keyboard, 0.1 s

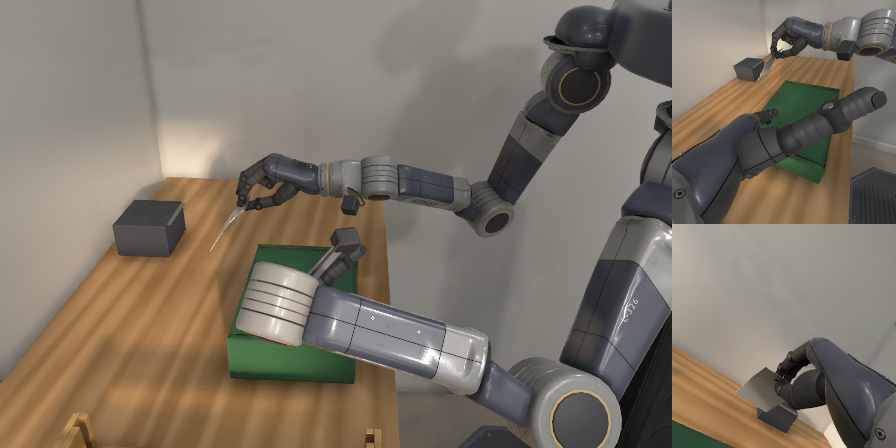R -150 426 846, -76 65 4, -65 -76 3, 0, tips 15 42 123, 23 54 124, 7 54 124, -10 43 56, -22 42 51. L -25 483 575, 41 85 33, 62 0 -79, 96, tips 123 -11 37, 30 -133 108, 4 -135 117, -9 -33 67, -19 -34 62. Base. Camera 608, 1 48 88, 100 -2 0

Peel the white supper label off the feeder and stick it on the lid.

R> d17 f1 s18 j1
